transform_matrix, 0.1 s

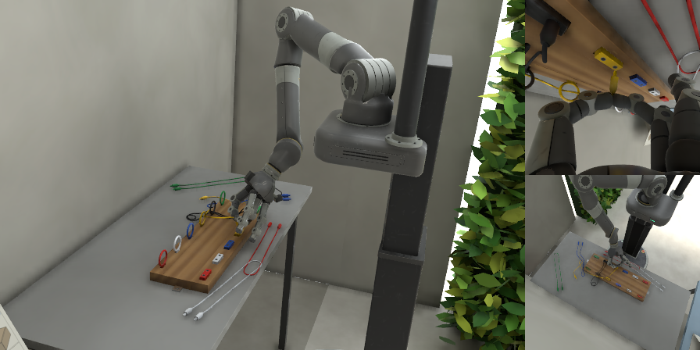R 418 13 84, 46 46 -76, -71 71 0, 0, tips 0 -11 157, 30 95 176, 0 8 160, -30 95 177. Base. Camera -93 1482 851, 26 -89 -37, -95 -30 6
matrix: -0.539 -0.707 0.458 0.418 -0.534 0.707 0.463 0.013 -0.651 0.005 -0.759 0.084; gripper: 0.000; thumb: 0.000 -0.011 0.157; index: 0.030 0.095 0.176; middle: 0.000 0.008 0.160; ring: -0.030 0.095 0.177
base: 0.000 0.000 0.000

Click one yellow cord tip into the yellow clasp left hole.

matrix: -0.539 -0.707 0.458 0.417 -0.534 0.707 0.463 0.012 -0.651 0.005 -0.759 0.078; thumb: 0.000 0.013 0.139; middle: 0.000 -0.028 0.127; ring: -0.030 0.095 0.176
